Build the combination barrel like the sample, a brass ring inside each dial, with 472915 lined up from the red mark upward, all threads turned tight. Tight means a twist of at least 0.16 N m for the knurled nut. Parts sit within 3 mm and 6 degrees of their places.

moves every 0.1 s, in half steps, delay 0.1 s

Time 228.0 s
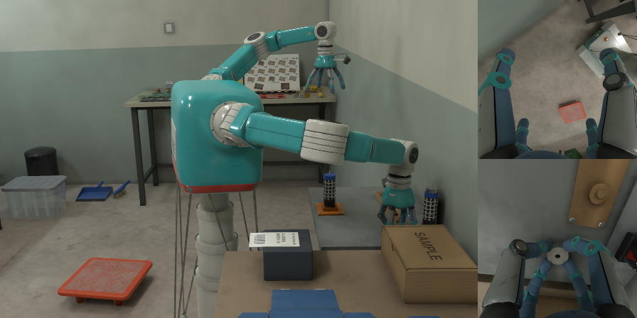C516 R599641560500600500576500436023t500482622i518500623m500519622r482500622e543567518 L580570739500600500519500402126t500573623i573500623m500427623r427500623e517531773

R499480498500498500500
R496458506500490500500i492500497
R488436518500476500500
R473424535500452500500e493464499
R459422553500428500500
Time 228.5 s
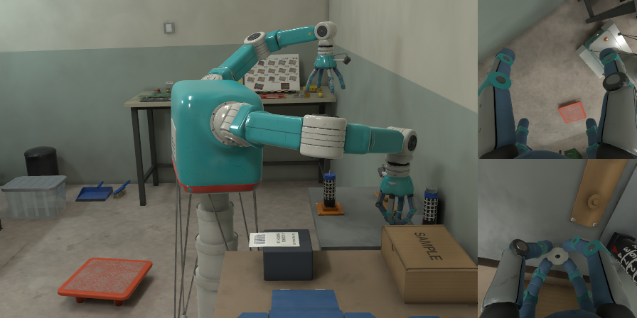C516 R598633562500600500582500442023t500482622i518500623m500519622r482500622e542564518 L580570739500600500519500402126t500573623i573500623m500427623r427500623e517531773

R452432567501412502500
R449444571501406502500t500506497i490500495m500491496r510500495
R451450570501404502500t500507497i488500495m500490496r511500495
R450454568501402502500i488500494m500489495r512500495
R449456571500404500500
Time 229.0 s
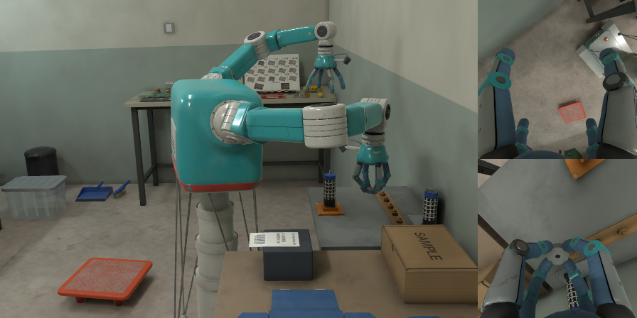C516 R584615580500600500597500526023t500483622i518500622m500519622r482500622e544559519 L580570739500600500519500402126t500573623i573500623m500427623r427500623e517531773

R448458573500404500500e534494525
R445462577501404502500e542494535
R441470583501406502500
R442482580500418500500
R449494571500438500500
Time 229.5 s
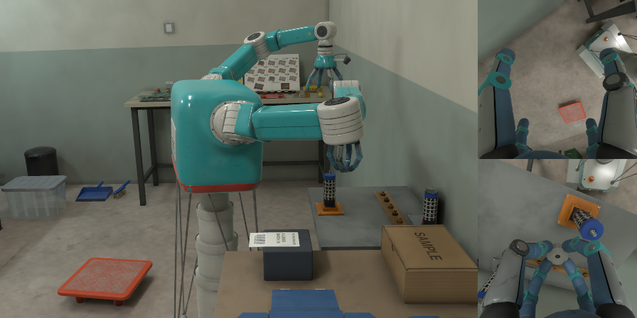C516 R569606600500600500542500591022t500483622i518500622m500519622r482500622e554558528 L580570739500600500519500402126t500573623i573500623m500427623r427500623e517531773

R462504550501462502500
R478508526
R491506510
hold
R498498501
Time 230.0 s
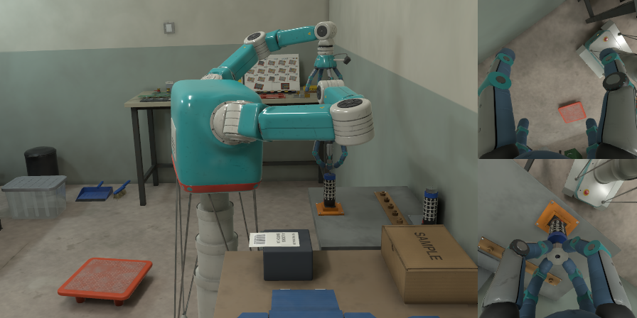C516 R562608609500600500519500598022t500483622i518500622m500519622r482500622e562561537 L580570739501600500519500402126t500573623i573500623m500427623r427500623e517531773

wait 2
R497500499
R499504498
R499506498
R500504500
R498504501
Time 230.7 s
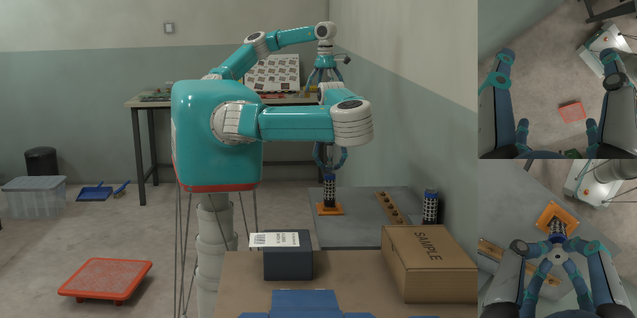C516 R563609609500600500520500598022t500483622i518500622m500519622r482500622e562562537 L580570739500600500519500402126t500573623i573500623m500427623r427500623e517531773

R498504501
R497506499
R498498501
R498492501
hold
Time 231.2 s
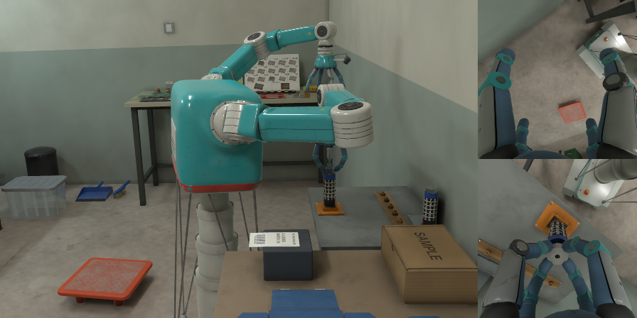C516 R563610609500600500520500598022t500483622i518500622m500518622r482500622e562563537 L580570739500600500519500402126t500573623i573500623m500427623r427500623e517531773

hold
Ri489500495m500490496r512500494
hold
hold
R497500499
R497502499t500504498i492500497m500494498r508500496
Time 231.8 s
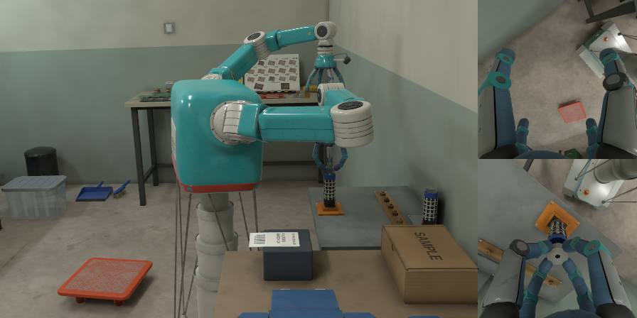C516 R563610609500600500520500598023t500483622i518500622m500519622r482500622e562562537 L580570739500600500519500402126t500573623i573500623m500427623r427500623e517531773

R497504499
R498504501
hold
hold
hold
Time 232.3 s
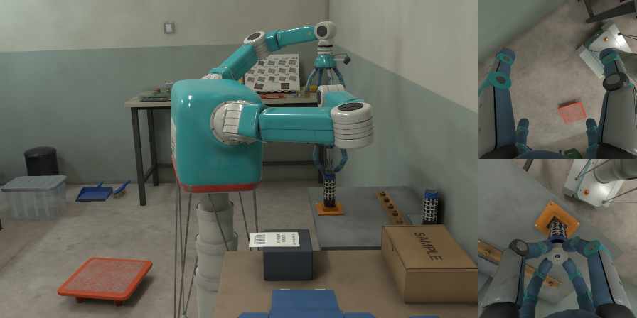C516 R563611609500600500520500598023t500482622i518500623m500519622r482500622e563563537 L580570739500600500519500402126t500573623i573500623m500427623r427500623e517531773

R497498499500508500500
R497498499499542498500
R497500499499576498500
R498500501500590500500
R500500500500594500500
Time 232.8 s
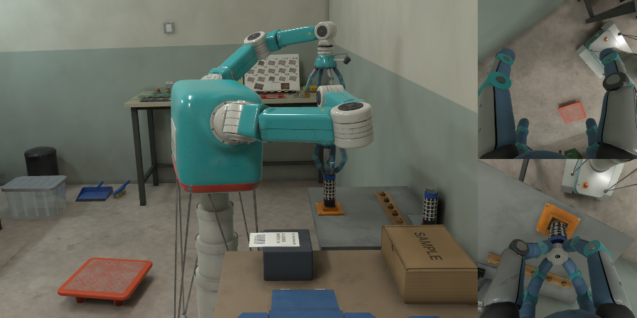C516 R563611609500600500547500588023t500482622i518500623m500519622r482500622e562563537 L580570739500600500519500402126t500573623i573500623m500427623r427500623e517531773

R500500500500594500500t500506498i490500496m500492497r510500496
R498498501499594498500t500507497i489500495m500491496r512500495
R498498501499596498500i488500495m500490496
R498498501500596500500t500506498i490500496m500492497r510500496
R497498499502594499500t500504499i492500497m500494498r508500497
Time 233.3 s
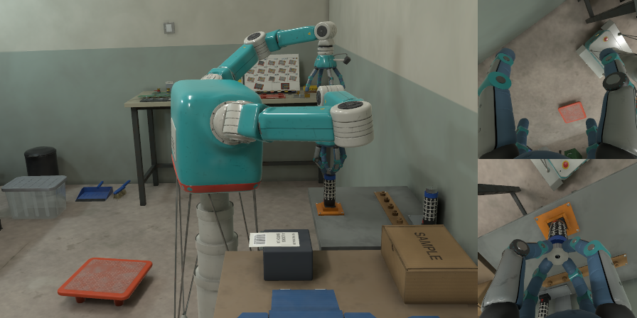C516 R563612609500600500598500522023t500483622i518500623m500519622r482500622e562562537 L580570739500600500519500402126t500573623i573500623m500427623r427500623e517531773

R499498498499594498500t500504498
R500500500500594500500
R498500501500594500500
R497498499500596500500t500505498i491500496m500493497r509500496
R497498499500596500500t500506498i489500495m500491496r511500495
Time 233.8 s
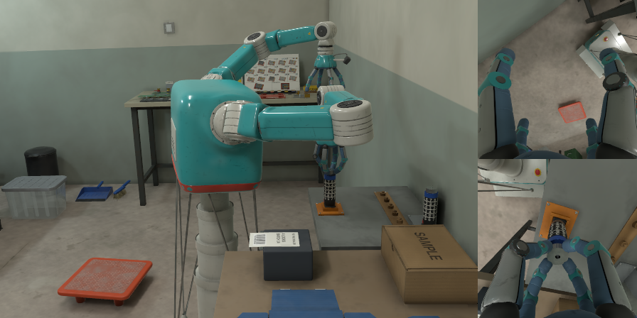C516 R563612609500600500585500447023t500482622i518500623m500519623r482500622e562561537 L580570739500600500519500402126t500573623i573500623m500427623r427500623e517531773

R497500499500594500500t500507497i488500494m500490495r512500494
R497498499499594498500
R497498499499594498500m500490496
R498500501500594500500
R498498501500596500500
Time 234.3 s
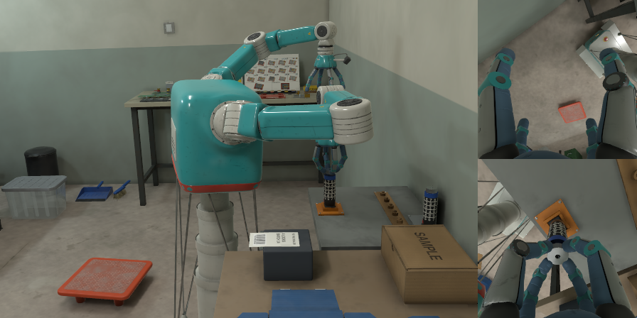C516 R563612609500600500506500400022t500483622i518500622m500518622r482500622e562560537 L580570739500600500519500402126t500573623i573500623m500427623r427500623e517531773

R497498499500596500500
R497500499500594500500
R497498499500594500500
R497498499500594500500
R497500499500596500500
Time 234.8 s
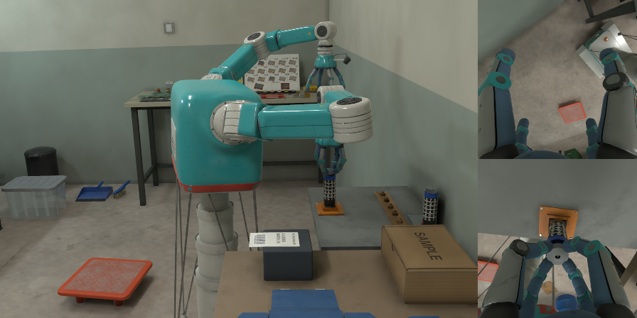C516 R563612609500600500427500431022t500483622i518500622m500519622r482500622e562560537 L580570739500600500519500402126t500573623i573500623m500427623r427500623e517531773

R497498499499596498500
R498498501499594498500
R498498501500594500500t500506497i489500495m500491496r511500495
R498498501500594500500t500504498i491500496m500494497r508500496
R497500499500596500500t500505498i490500496m500492497r510500496
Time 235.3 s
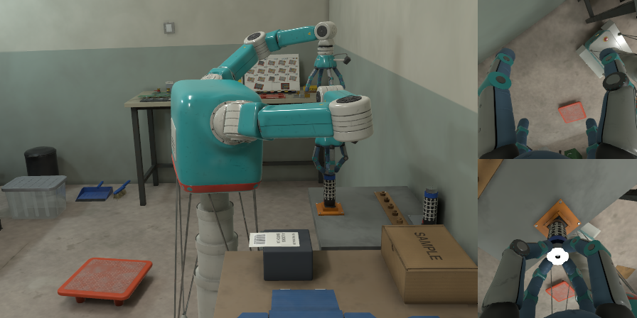C516 R563612609500600500401500511022t500483622i518500622m500519622r482500622e562559537 L580570739500600500519500402126t500573623i573500623m500427623r427500623e517531773

R498498501500594500500
R498498501500594500500t500507497i488500494m501491496r511500495
R500500500500594500500r512500495
R498500501500596500500
R497498499500574500500
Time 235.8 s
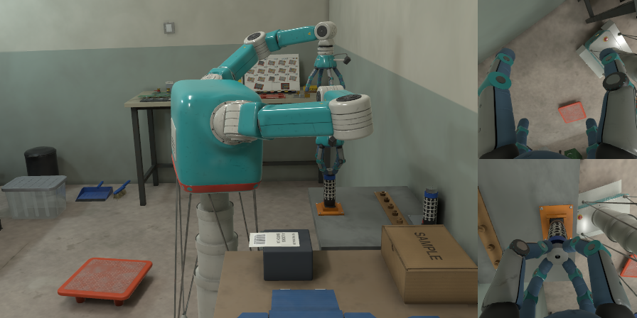C516 R563612609500600500444500583023t500482622i518500622m500518622r482500622e562558537 L580570739500600500519500402126t500573623i573500623m500427623r427500623e517531773

R497498499500538500500i488500495
hold
R498498501t500504498i492500497m501495498r508500497
hold
R498498501500496500500t500502499i496500498m500497499r504500498
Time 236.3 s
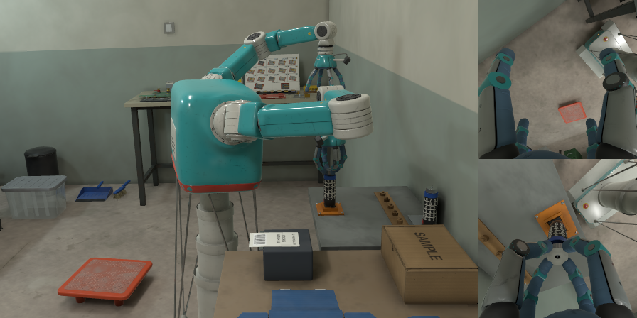C516 R563612609500600500475500597023t500482622i518500622m500519622r482500622e561558537 L580570739500600500519500402126t500573623i573500623m500427623r427500623e517531773

R498498501500494500500t500501500i499500500m500499500r501500500
R498498501500488500500t500499500i501500500m500501500r499500500
R498500501500478500500t500497500i502500500m500503500r497500500
R498500501500454500500i503500500
R498498501500420500500
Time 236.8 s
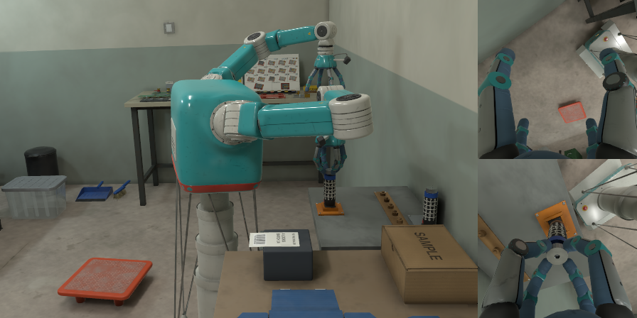C516 R563612609500600500466500594026t500480623i519500623m500520622r480500623e562558537 L580570739500600500519500402126t500573623i573500623m500427623r427500623e517531773

R498496501500398500500e501500502
R499496498500390500500
R499496498500388500500
R497498499500386500500m500499500
R498498501500386500500t500499500i501500500m500501500r499500500
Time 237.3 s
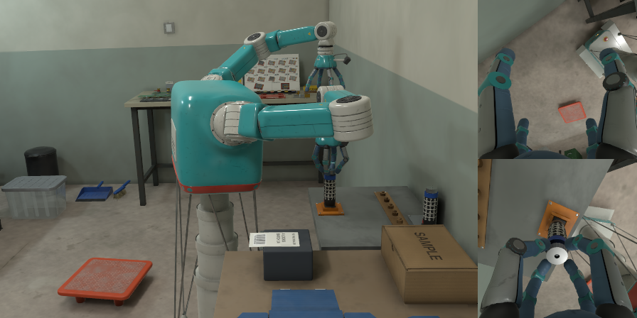C516 R563612609500600500406500534030t500479623i522500623m500522622r479500622e562559537 L580570739500600500519500402126t500573623i573500623m500427623r427500623e517531773

R498496501501386502500t500498500
R498498501501388502500i501500500r498500500
R497498499500388500500i501500500e500500500
R500496500500388500500m500501501r499500501
R500496500500386500500
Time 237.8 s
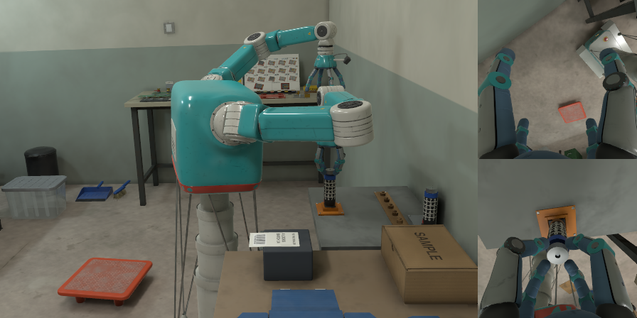C516 R563612609500600500423500436032t500477623i523500623m500523622r477500622e562561537 L580570739500600500519500402126t500573623i573500623m500427623r427500623e517531773

R497498499500386500500
R497498499500388500500
R498498501500388500500
R500498500501388502500
R500498500501386502500
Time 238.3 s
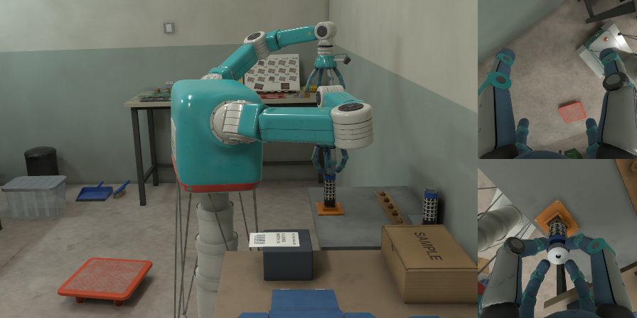C516 R563612609500600500516500401034t500477623i523500623m500524623r477500623e563564537 L580570739500600500519500402126t500573623i573500623m500427623r427500623e517531773

R498496501500386500500e500502496
R497496499500388500500
R497496499500388500500
R498498501501386502500
R498498501501386502500
